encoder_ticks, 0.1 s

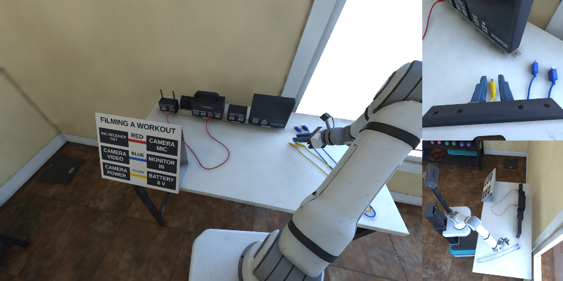R joints 39 40 106 67 54 -137, 583 -214 908, 52 53 -67, 71 -70 0, 22. Torso joints 491. Base. Camera 2 155 1520, 66 4 -75, 6 -100 0
2495,2505,3253,2812,2659,492,22,491,0,0,2048

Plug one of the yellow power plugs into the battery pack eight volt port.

2492,2514,3253,2814,2653,485,22,491,0,0,2048
